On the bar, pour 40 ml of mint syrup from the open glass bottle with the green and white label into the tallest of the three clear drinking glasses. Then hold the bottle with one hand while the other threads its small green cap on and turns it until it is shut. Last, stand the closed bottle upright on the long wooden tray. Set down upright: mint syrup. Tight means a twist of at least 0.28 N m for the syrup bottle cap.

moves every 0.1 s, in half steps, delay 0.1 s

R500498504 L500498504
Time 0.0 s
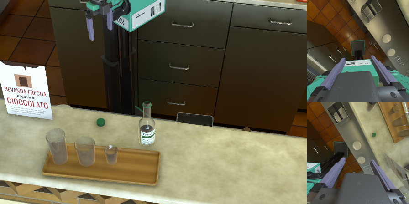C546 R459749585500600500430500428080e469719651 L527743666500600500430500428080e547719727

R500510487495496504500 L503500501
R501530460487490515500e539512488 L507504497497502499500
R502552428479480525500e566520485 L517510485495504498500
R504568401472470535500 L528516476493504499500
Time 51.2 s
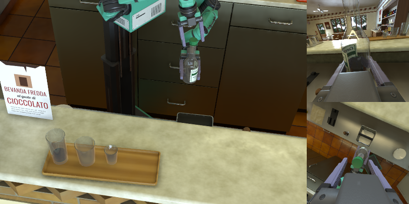C546 R550774603523597496406521475066e468736624 L549816596495514401400500505061e582809723

R495506498473426471500e434534473 L490494498
R495506498469428471500 L493496499
R493506499462432471500 L493496499
R495506498460436470500 L493496499
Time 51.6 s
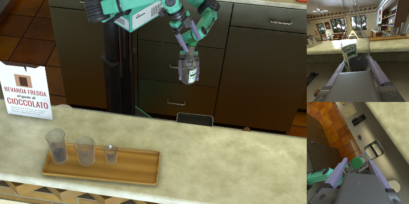C546 R549775602547588495441527424066e453743618 L548816595495514401400500505061e581809721

R496506497461442468500 L490496498
R496510497461452465500 L490496498
R497510495465464459500 L491494495
R497510495472474454500 L489494494
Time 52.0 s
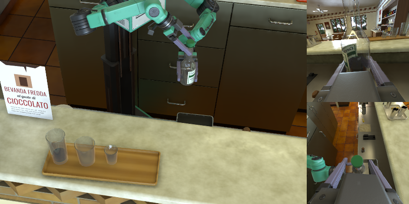C546 R549778600570571494482510402066e438757615 L546816593495514401400500505061e580810720

R498510496481484451500 L489496494
R496510497488492450500 L489496496
R499508498493496457500 L491494500
R500504500497498466500 L494494501
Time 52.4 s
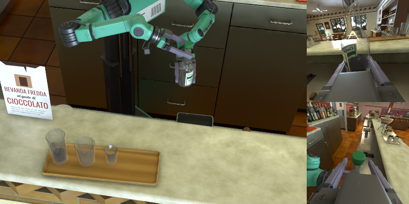C546 R548780598591540495494500400066e424773619 L544816591495514401400500506061e578810717

R498502501498500477500 L496496502
R499500503499500485500 L499496503
R500498504500500491500 L499496503e495504498
hold
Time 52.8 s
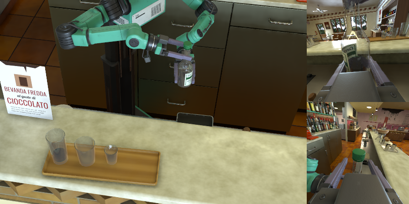C546 R548781597597525495495500400066e420779623 L543816590495514401400500505061e578810716

hold
hold
hold
hold
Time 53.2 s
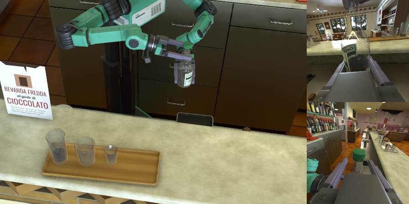C546 R548781597597524495495500400066e419779623 L543816590495514401400500505061e577811716

R503496505 L501494506
R505496506
hold
hold
